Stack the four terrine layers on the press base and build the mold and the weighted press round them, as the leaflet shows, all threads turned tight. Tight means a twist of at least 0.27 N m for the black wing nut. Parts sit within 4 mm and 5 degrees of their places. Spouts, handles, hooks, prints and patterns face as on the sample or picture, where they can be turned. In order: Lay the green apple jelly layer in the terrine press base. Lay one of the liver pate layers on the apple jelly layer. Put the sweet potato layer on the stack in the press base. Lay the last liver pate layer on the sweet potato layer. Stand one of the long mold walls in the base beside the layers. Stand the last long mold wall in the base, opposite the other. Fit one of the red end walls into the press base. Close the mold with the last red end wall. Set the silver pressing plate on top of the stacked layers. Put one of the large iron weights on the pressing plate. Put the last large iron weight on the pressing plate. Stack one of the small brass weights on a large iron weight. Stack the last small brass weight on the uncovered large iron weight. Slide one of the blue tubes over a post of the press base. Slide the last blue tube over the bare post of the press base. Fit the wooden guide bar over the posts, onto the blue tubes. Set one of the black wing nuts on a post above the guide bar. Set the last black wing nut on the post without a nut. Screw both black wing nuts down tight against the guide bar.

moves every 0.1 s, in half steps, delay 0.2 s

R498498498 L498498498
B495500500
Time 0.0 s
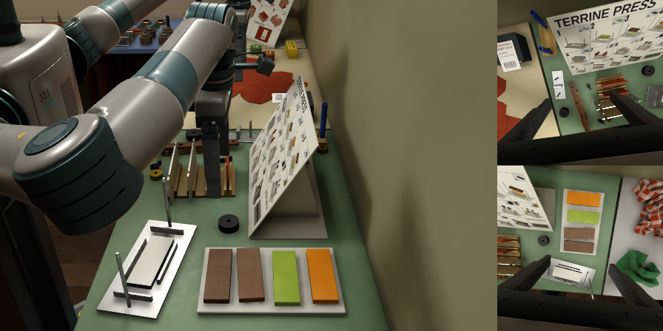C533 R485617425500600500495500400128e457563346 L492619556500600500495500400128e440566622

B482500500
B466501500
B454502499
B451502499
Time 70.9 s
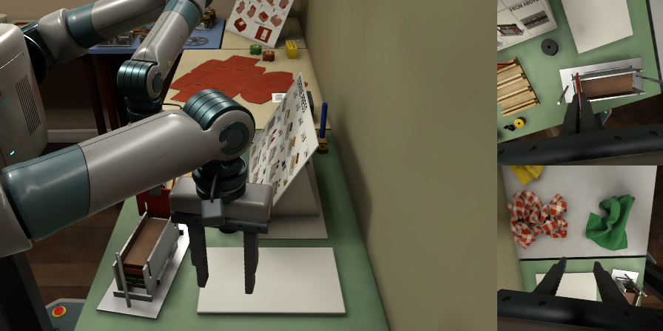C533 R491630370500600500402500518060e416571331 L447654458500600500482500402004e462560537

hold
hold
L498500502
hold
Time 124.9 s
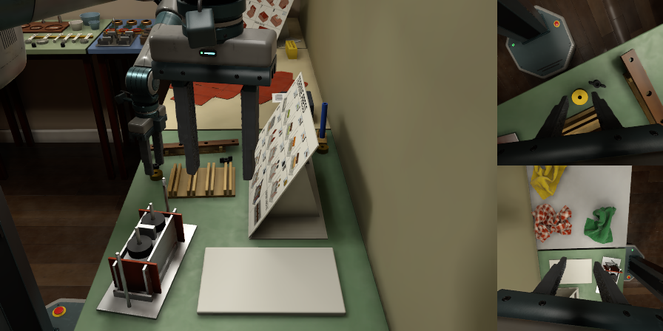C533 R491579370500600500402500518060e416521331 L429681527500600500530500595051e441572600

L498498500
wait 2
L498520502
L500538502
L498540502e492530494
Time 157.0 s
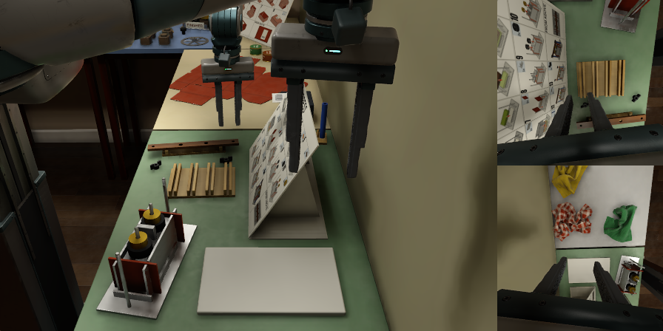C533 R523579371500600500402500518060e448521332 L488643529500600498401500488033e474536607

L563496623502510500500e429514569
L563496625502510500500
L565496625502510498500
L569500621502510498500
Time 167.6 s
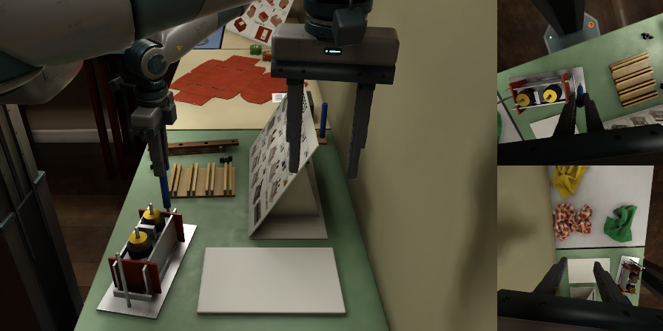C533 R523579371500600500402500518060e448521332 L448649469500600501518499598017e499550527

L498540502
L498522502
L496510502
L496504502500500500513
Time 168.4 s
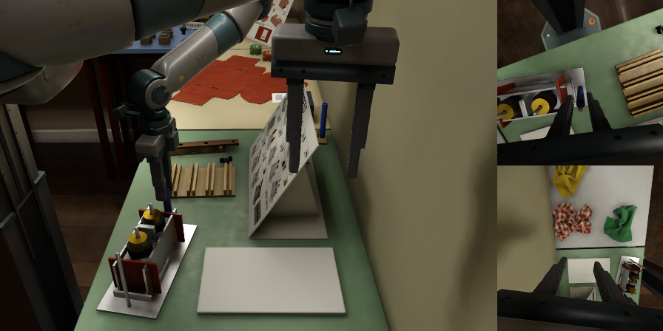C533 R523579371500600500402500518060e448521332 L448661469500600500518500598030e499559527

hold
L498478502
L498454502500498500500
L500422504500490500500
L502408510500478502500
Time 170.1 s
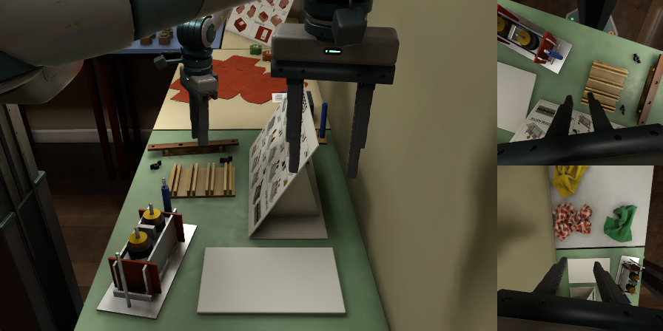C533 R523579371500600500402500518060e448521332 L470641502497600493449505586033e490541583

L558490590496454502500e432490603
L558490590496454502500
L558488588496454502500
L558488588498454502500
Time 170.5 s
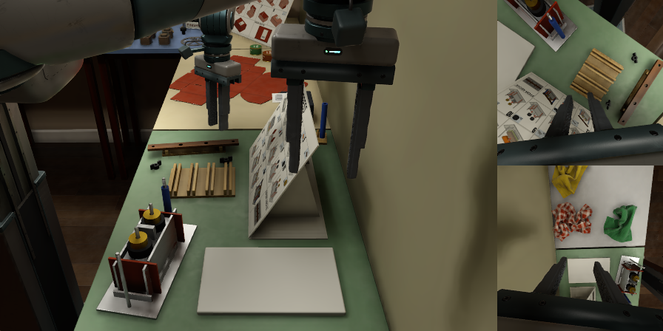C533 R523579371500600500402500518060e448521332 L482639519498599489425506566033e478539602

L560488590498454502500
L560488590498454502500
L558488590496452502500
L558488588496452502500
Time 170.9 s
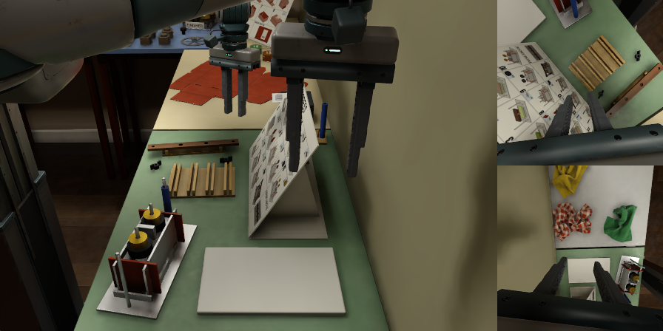C533 R523579371500600500402500518060e448521332 L493637534499599487410505543033e466538615

L558488588496454502500e450498540
L560488588496454502500e455498534
L560488588496454502500e461496528
L560488590496452502500
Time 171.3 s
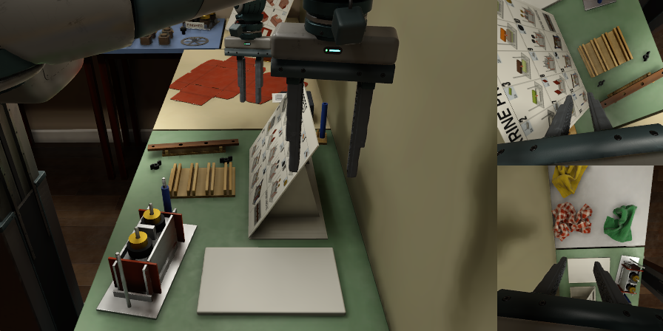C533 R523579371500600500402500518060e448521332 L503635549502599484401504516033e456538624

L558488590498454502500
L558488588498454502500
L558488584498454502500
L555490580496454502500
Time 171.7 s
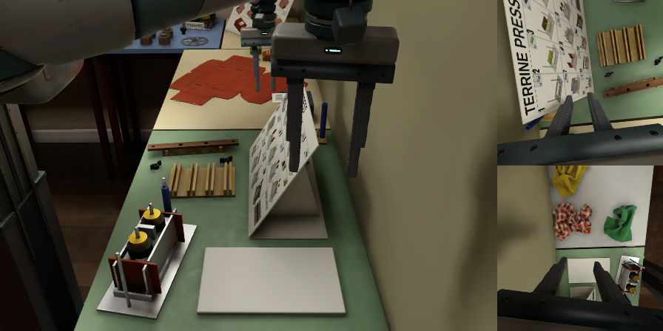C533 R523579371500600500402500518060e448521332 L514633564504598483401502488033e450538628

L551492568496452502500e496496502
L548498556498454500500
L558506550498454500500
L574514549498456498500
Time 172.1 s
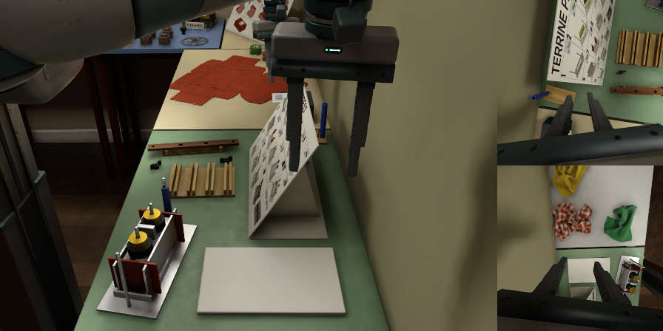C533 R523579371500600500402500518060e448521332 L522633575507598482407500464033e448538629

L588528542498454498500
L597540530498454496500
L599548516498454496500e572524449
L596552504498454496500e576524443
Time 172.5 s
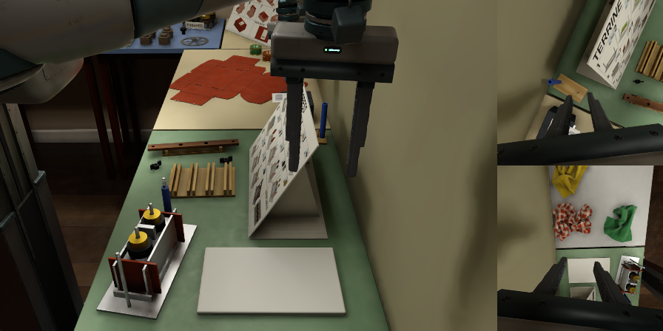C533 R523579371500600500402500518060e448521332 L538638583513598483422500438033e454541625

L590552496498454496500
L582550495498456496500
L562546495500468496500
L538542496500480496500
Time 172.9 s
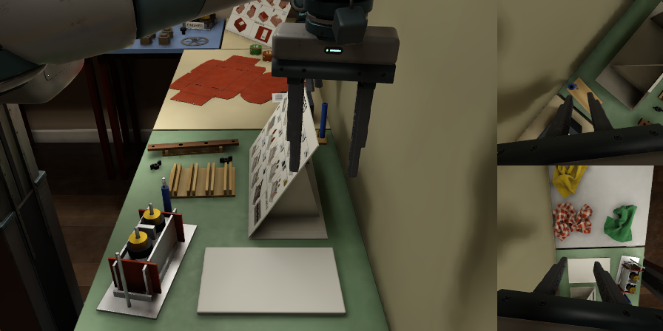C533 R524579371500600500402500518060e448521332 L552646583518597485439499421033e465545616

L514528499
hold
hold
hold
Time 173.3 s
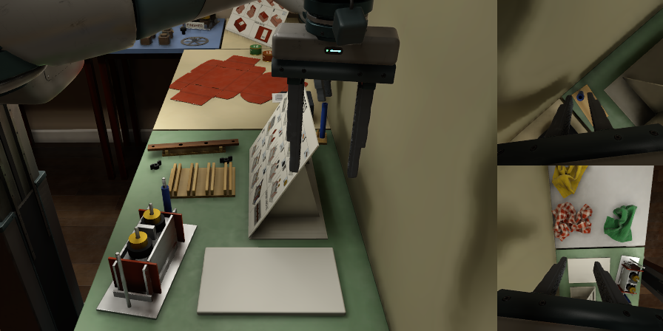C533 R523579371500600500402500518060e448521332 L557652583520597487446500416033e469549612

hold
hold
hold
L498498498
L498498496
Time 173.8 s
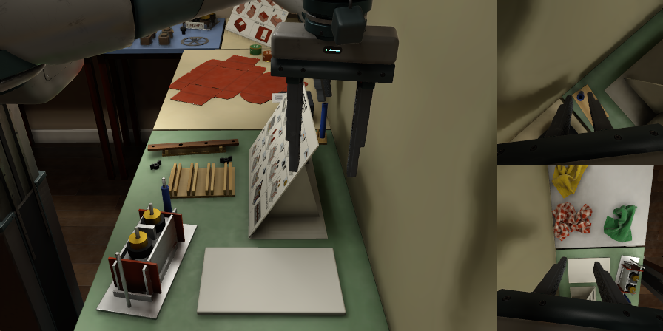C533 R524579371500600500402500518060e448521332 L557652583520597487446500416033e469549612

hold
hold
hold
L498528500
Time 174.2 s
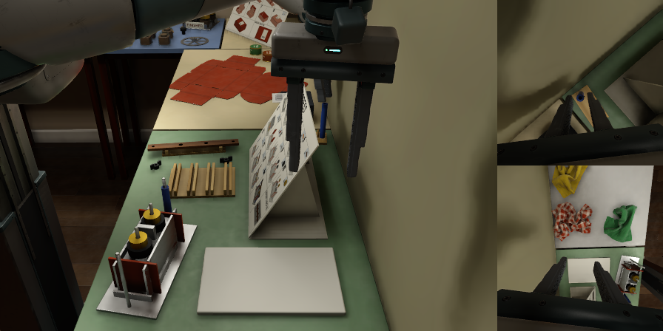C533 R523579371500600500402500518060e448521332 L557652582520597487446500416033e469549612

L498554500
L496556498
L500534498
hold
hold
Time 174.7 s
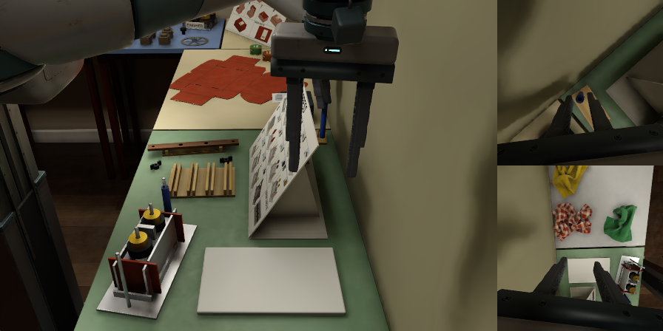C533 R524579371500600500402500518060e448521332 L558660582520597487446500416033e470554610

L496498500
L496498500500500500479
hold
hold
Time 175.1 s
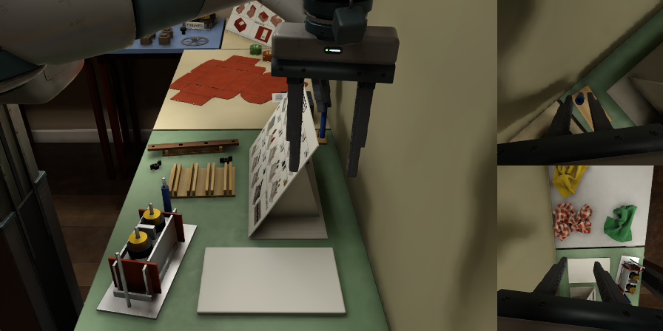C533 R523579371500600500402500518060e448521332 L557661582520597487446500416033e471554610

hold
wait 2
L498476500e502486498
L498450496e500468502
L495420482
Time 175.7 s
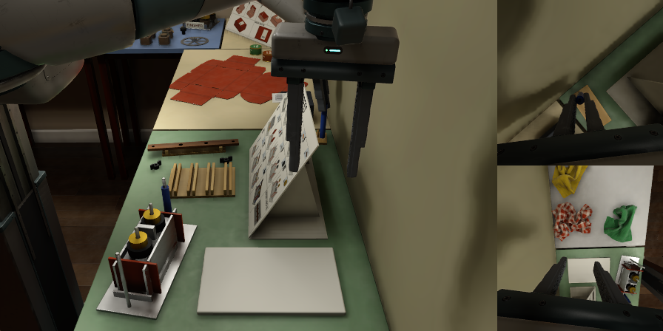C533 R523579371500600500402500518060e448521332 L557661582520597487446500416017e471554610

L488402460
L483396437
L480396417
L478400407e513442485
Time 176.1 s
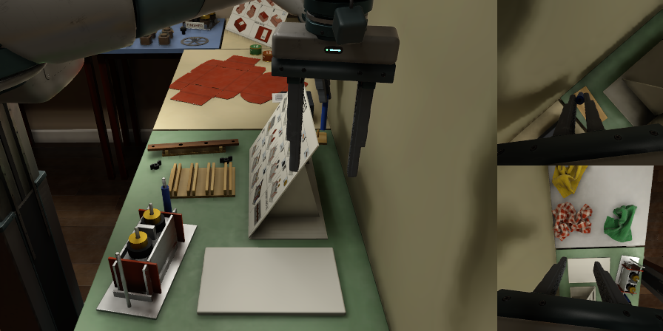C533 R523579371500600500402500518060e448521332 L556646577521597487446500416017e469545613

L478402401e517442479
L478402401e519444475
L478402401e521448471
L476402403e523448467
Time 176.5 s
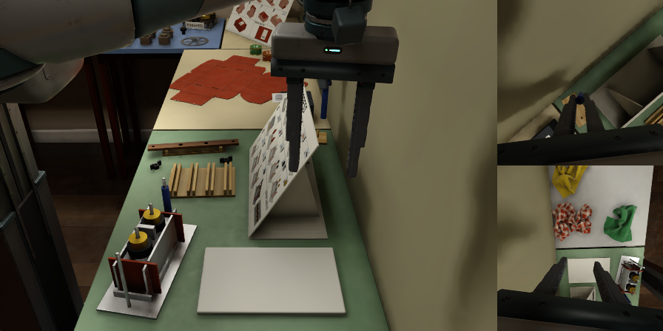C533 R523579371500600500402500518060e448521332 L554631563521597487446500416017e470534611

L476402403e522446463
L476402403e524446459
L476404401e524446455
L474410397
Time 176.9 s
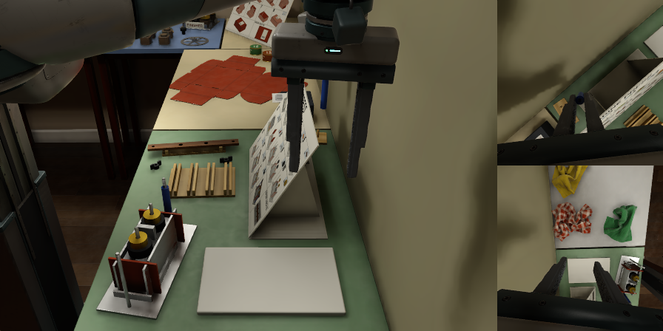C533 R523579371500600500402500518060e448521332 L550612544520597487446500416017e473524606

L468418395
L459428390
L453440386e529454437
L445456382500500500500e531456431
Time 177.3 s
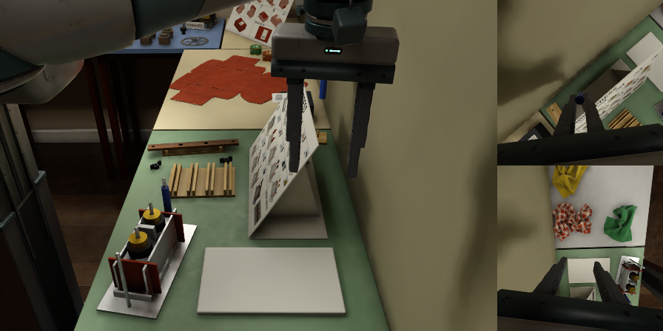C533 R524579371500600500402500518060e448521332 L545598526520597487446500416017e476516598

L439472380e531462429
L433484381e533470425
L431494381e533476421
L429498381e532478415
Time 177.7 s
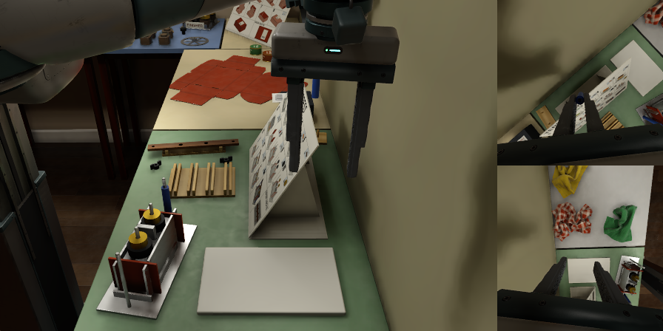C533 R523579371500600500402500518060e448521332 L537592508520597488446501416017e481508587

L427504383e532482409
L427512385e532488405
L431526391e534500402
L442556406e536522410
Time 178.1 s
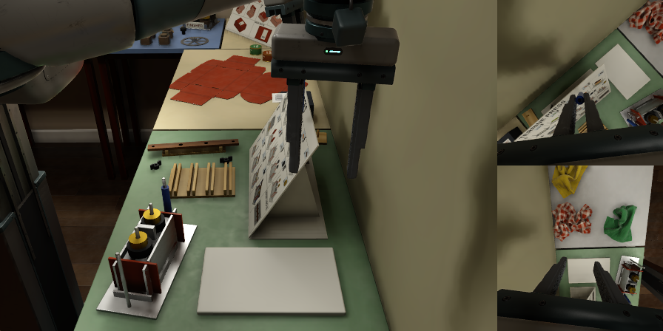C533 R523579371500600500402500518060e448521332 L523593484520597488446501416017e486504571

L455580430e535538422
L472586459
L485572483
L492544496
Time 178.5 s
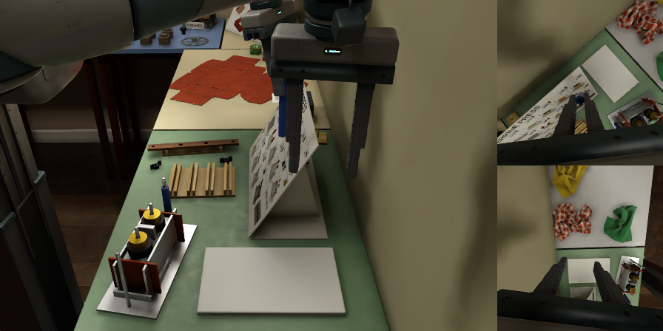C533 R523579371500600500402500518060e448521332 L515604470520597488446501416017e492508558

hold
hold
hold
hold
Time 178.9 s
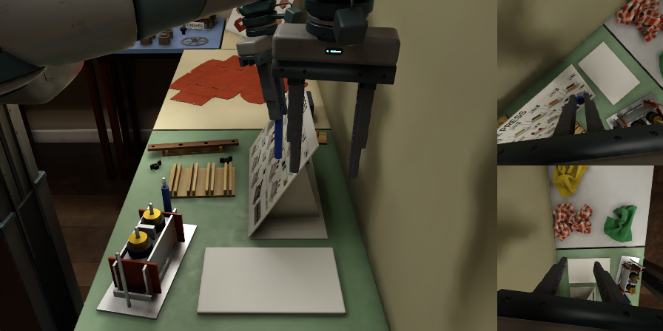C533 R524579371500600500402500518060e448521332 L515610470520597487446500416017e493511556

hold
hold
L498498506
L498498508
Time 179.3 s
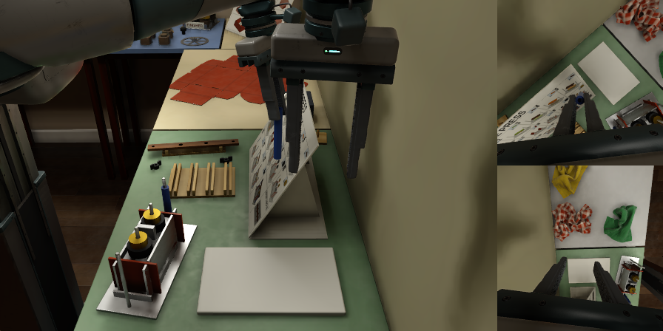C533 R523579371500600500402500518060e448521332 L515610469520597487446500416017e493511556

hold
hold
hold
hold
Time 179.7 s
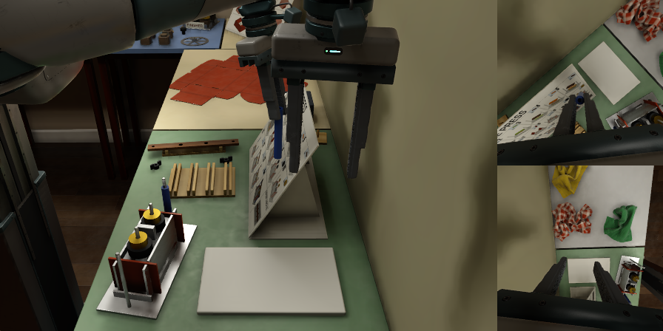C533 R523579371500600500402500518060e448521332 L515610470520597487446500416017e493511557

B493498500
B482494501
B469489501
B458485501
B448483501
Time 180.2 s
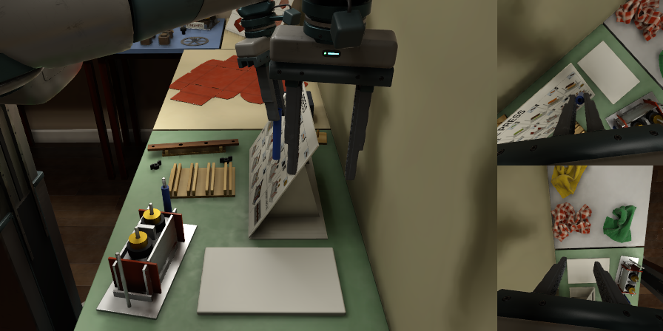C533 R519580370500600500402500518060e441521330 L510611469519597487446499416017e486511555

B442481502
B439480502
L504502504 B440479502
B444481502
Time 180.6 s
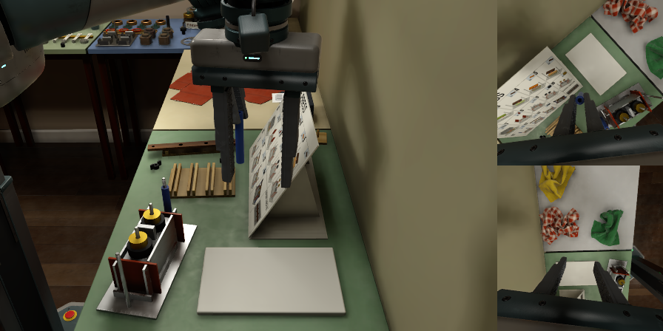C533 R492579363501600500401500517060e417521323 L483610462521597487446500416017e462511549

B451483502
B460487501
B470490500
B483495500
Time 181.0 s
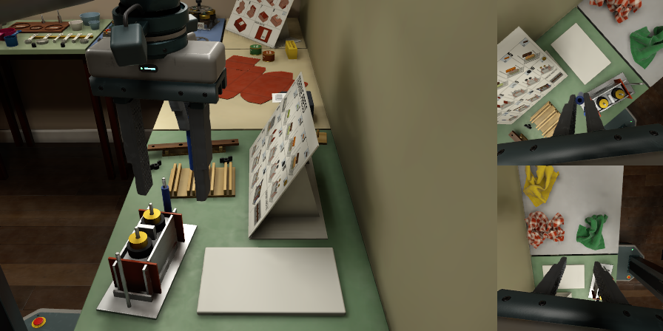C533 R474579358500600500401500517060e398521318 L464610457521597487447500415017e440512543

hold
hold
hold
hold
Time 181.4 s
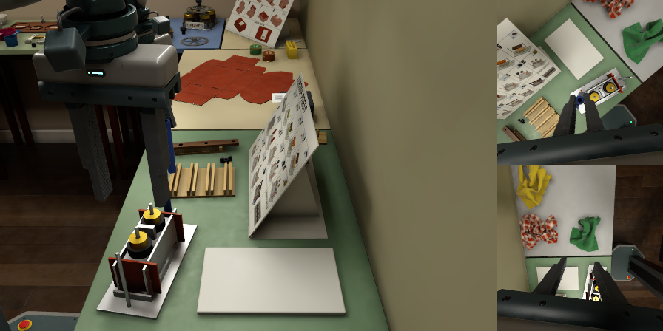C533 R468579357500600500401500517060e394521317 L459610456520597487447500415017e436512542

hold
hold
hold
hold
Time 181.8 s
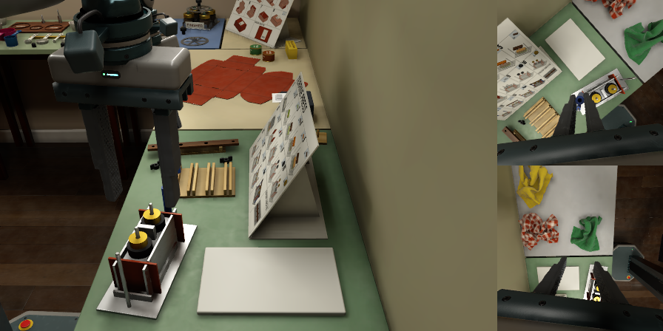C533 R468579356500600500401500517060e393521316 L458610455520597487447500415017e436511542

hold
hold
hold
hold
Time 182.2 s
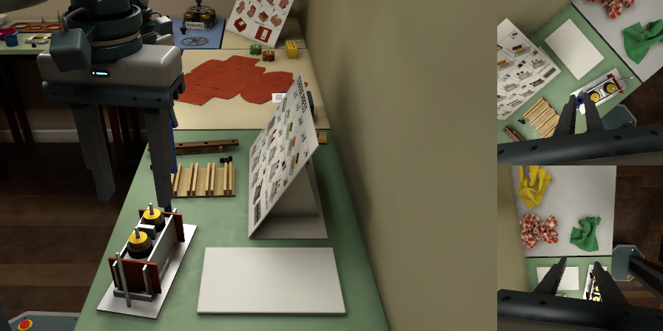C533 R469579357500600500401500517060e393521317 L459610456520597487447500415017e436511542

R494496502 L487500482500502500500
L481504459500504500500
L470510425500506500500
L461512397500508498500e515510399
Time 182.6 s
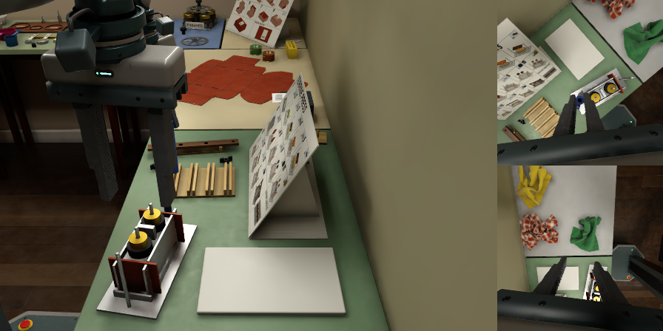C533 R468579357500600500401500517060e393521317 L457611453520597487446500416017e436512540

L454514381500510498500e512512384
L450516375498510500500e508516378
L448516376498510500500
L448514376498510500500
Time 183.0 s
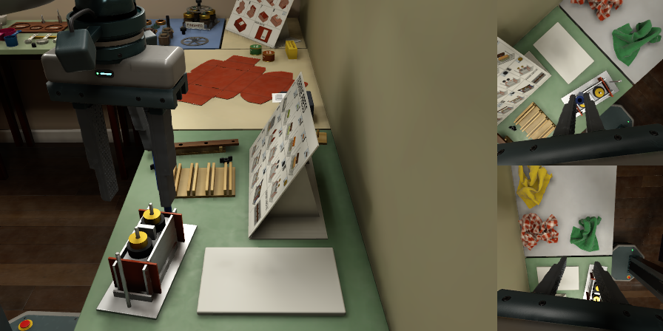C533 R468579357500600500401500517060e393521317 L452613437520597487442501418017e439513521

L448514378498510498500
L452516385498510498500
L463522411e489532412
L474526443498506500500e492528440
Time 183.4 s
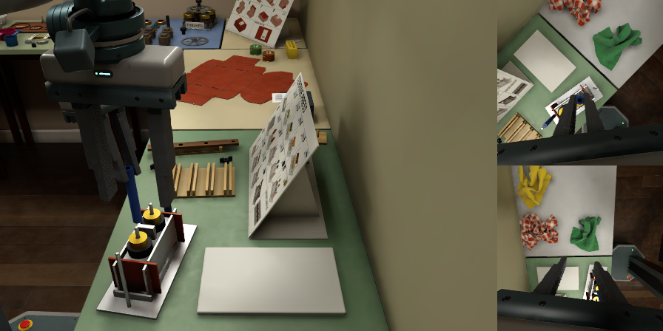C533 R468579357500600500401500517060e393521317 L443616415519597486438500422017e438518500

L487520474
hold
hold
hold
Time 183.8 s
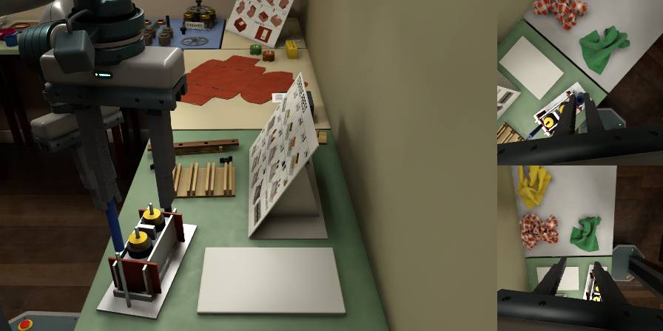C533 R468579356500600500401500517060e393521317 L440620405518597484435500424017e437521493

L496498502
L496498500
hold
L496498500
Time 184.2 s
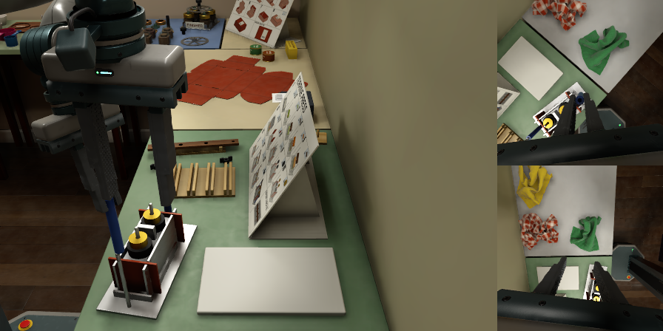C533 R468579357500600500401500517060e393521317 L440620405518597484435500424017e437521493

L496498500
hold
hold
hold
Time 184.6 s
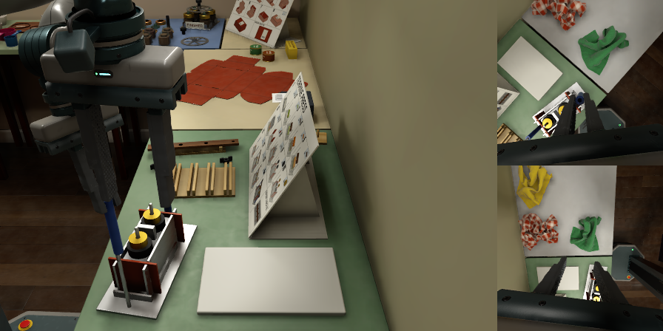C533 R468579357500600500401500517060e393521317 L439620404518597484435500424017e437521493

L492498508
L488500514
L487502518
L486506516
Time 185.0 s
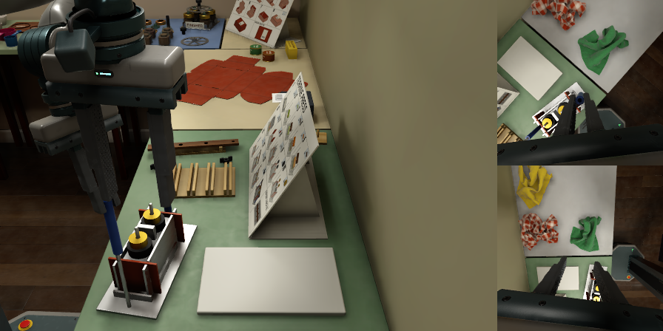C533 R468579357500600500401500517060e393521317 L439620405518597484435500424017e437521493

L490516512
L494526506
L496522504
hold
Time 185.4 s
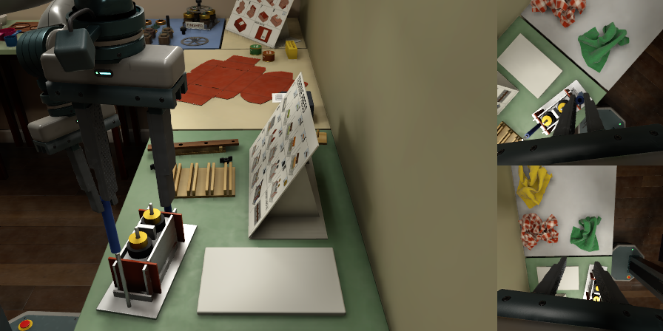C533 R468579357500600500401500517060e393521317 L437623407518597484435500424017e437522494

hold
hold
hold
hold
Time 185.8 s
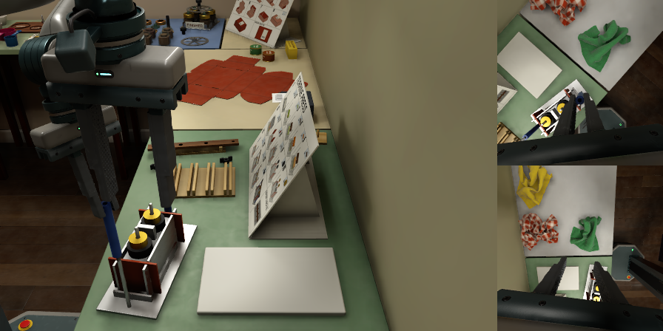C533 R468579357500600500401500517060e393521317 L437625407519597484435500424017e437523494

L498498502
L498498504
hold
hold
L500506508498500502500
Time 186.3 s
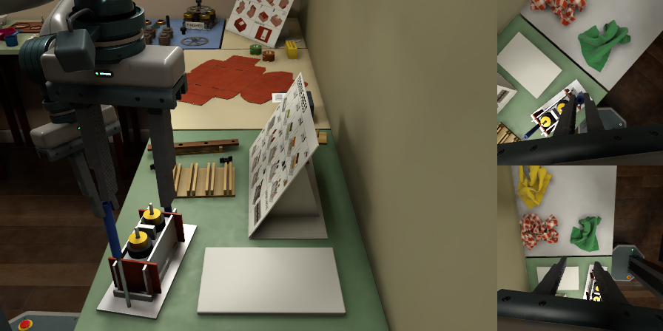C533 R468579357500600500401500517060e393521317 L437625407518597484435500424017e437523494

L504514510496500504500
L504524510
L502528508
L496530502502500498500e497516480
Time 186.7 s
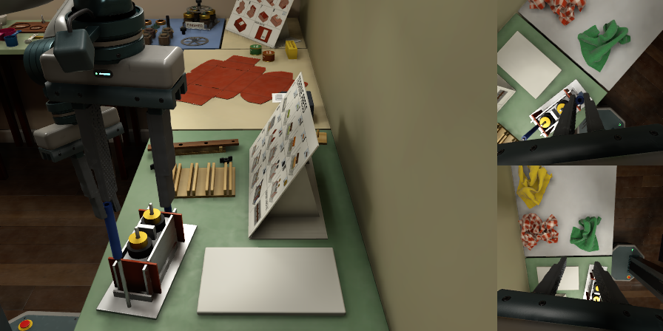C533 R468579357500600500401500517060e393521317 L438627408517597482435497424017e438525496

L492534498506500496500
L492540496
L494548498
L494566502502500498500
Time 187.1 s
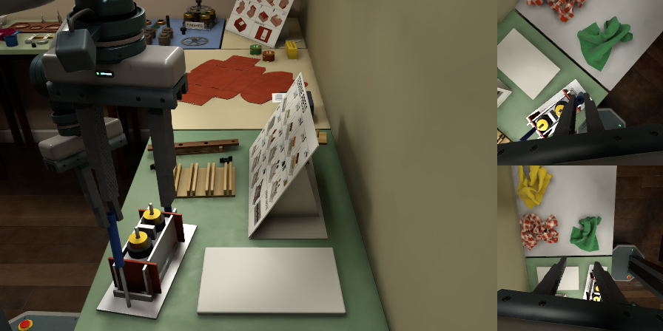C533 R468579357500600500401500517060e393521317 L438633407518597484435499424017e438528493

L496584504
L496596504
Re506502504 L496598502e502602500
L496584502e500594502
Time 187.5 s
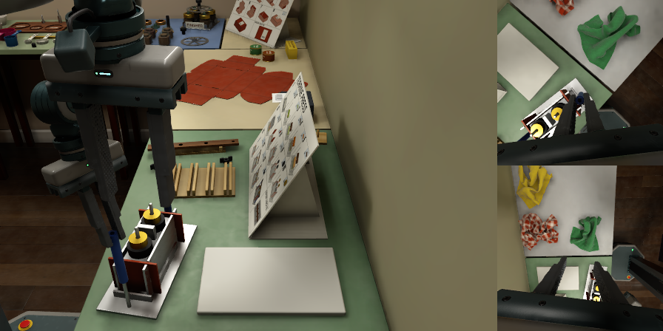C533 R468579357500600500401500517060e393521317 L437649407519597484435500424017e438538490

L496564502e498574502
L496540502e496542496
L496522502
hold
